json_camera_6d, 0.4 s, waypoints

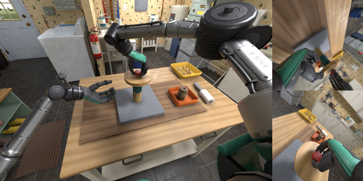R 8 -99 561, -1 75 67, 95 -21 24, 31, tips 16 24 124, 21 70 126, 3 70 125, -13 63 122, -28 65 109. L -127 -21 520, 86 -42 29, -2 -59 -80, 42, tips 15 -18 124, 21 -75 125, 4 -75 125, -13 -76 122, -27 -77 109. Base. Head -19 40. Camera 554, 1 -74 -67
{"right": {"position": [0.008, -0.099, 0.561], "rotation": [-0.317, -0.633, 0.706, 0.948, -0.207, 0.240], "gripper": 0.031, "thumb": [0.016, 0.024, 0.124], "index": [0.021, 0.070, 0.126], "middle": [0.003, 0.070, 0.125], "ring": [-0.013, 0.063, 0.122], "little": [-0.028, 0.065, 0.109]}, "left": {"position": [-0.127, -0.021, 0.520], "rotation": [-0.509, -0.687, 0.519, -0.019, -0.594, -0.805], "gripper": 0.042, "thumb": [0.015, -0.018, 0.124], "index": [0.021, -0.075, 0.125], "middle": [0.004, -0.075, 0.125], "ring": [-0.013, -0.076, 0.122], "little": [-0.027, -0.077, 0.109]}, "base": [0.000, 0.000, 0.000], "head": [-0.329, 0.698]}

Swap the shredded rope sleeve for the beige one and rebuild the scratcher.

{"right": {"position": [0.008, -0.100, 0.560], "rotation": [-0.618, -0.524, 0.585, 0.786, -0.413, 0.460], "gripper": 0.039, "thumb": [0.016, 0.019, 0.124], "index": [0.021, 0.074, 0.126], "middle": [0.003, 0.074, 0.126], "ring": [-0.013, 0.067, 0.122], "little": [-0.028, 0.070, 0.109]}, "left": {"position": [-0.126, -0.022, 0.519], "rotation": [-0.511, -0.683, 0.521, -0.023, -0.595, -0.803], "gripper": 0.042, "thumb": [0.015, -0.018, 0.124], "index": [0.021, -0.076, 0.125], "middle": [0.004, -0.075, 0.125], "ring": [-0.013, -0.076, 0.122], "little": [-0.028, -0.077, 0.109]}, "base": [0.000, 0.000, 0.001], "head": [-0.328, 0.698]}
